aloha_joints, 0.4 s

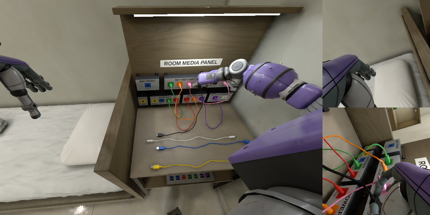R joints 31 77 -15 83 113 -42 -97, 521 -489 998, 57 -24 -79, 44 89 5, 7, tips 21 31 107, 22 61 109, 6 45 62, -10 44 55. L joints 98 45 -50 122 63 -108 61, 468 152 1187, 0 0 -100, -100 0 0, 96, tips 15 12 123, 21 -106 124, 4 -106 125, -13 -107 122. Torso joints 483. Base. Head -27 46. Camera 131 -36 1375, 62 -31 -72, -45 -89 0
[1.713, 0.785, -0.866, 2.122, 1.101, -1.877, 1.057, 1.00, 0.015, 0.012, 0.123, 0.021, -0.106, 0.124, 0.004, -0.106, 0.125, -0.013, -0.107, 0.122, 0.549, 1.343, -0.265, 1.446, 1.978, -0.735, -1.689, 0.07, 0.021, 0.031, 0.107, 0.022, 0.061, 0.109, 0.006, 0.045, 0.062, -0.010, 0.044, 0.055, 0.483, 0.000, 0.000, 0.000, -0.467, 0.799]

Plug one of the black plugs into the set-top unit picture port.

[1.713, 0.785, -0.866, 2.123, 1.101, -1.877, 1.057, 1.00, 0.015, 0.012, 0.123, 0.021, -0.106, 0.124, 0.004, -0.106, 0.125, -0.013, -0.107, 0.122, 0.624, 1.283, -0.259, 1.356, 2.003, -0.864, -1.792, 0.00, 0.024, 0.045, 0.100, 0.021, 0.045, 0.098, 0.006, 0.045, 0.062, -0.010, 0.044, 0.056, 0.483, 0.000, 0.000, 0.000, -0.467, 0.799]
